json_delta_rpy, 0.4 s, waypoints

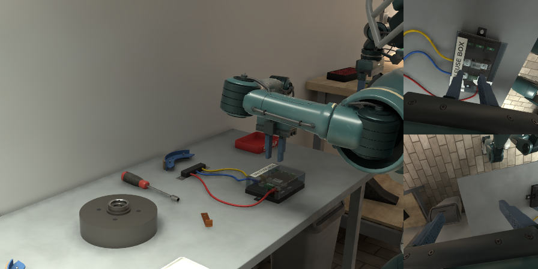R 288 -385 247, 0 0 -100, 0 100 0, 110. L 416 -26 108, -1 0 -100, -100 2 1, 30. Base. Camera -296 1274 652, 57 -76 -31, -79 -61 2

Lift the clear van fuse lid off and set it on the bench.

{"right": {"position": {"x": 0.1, "y": 0.0, "z": -0.1}}, "left": {"position": {"x": 0.7, "y": -0.4, "z": -37.2}, "rotation": {"roll": 0.0, "pitch": 0.0, "yaw": -0.2}}, "base": {"forward": -0.1, "left": 0.0, "turn_left": 0.0}}
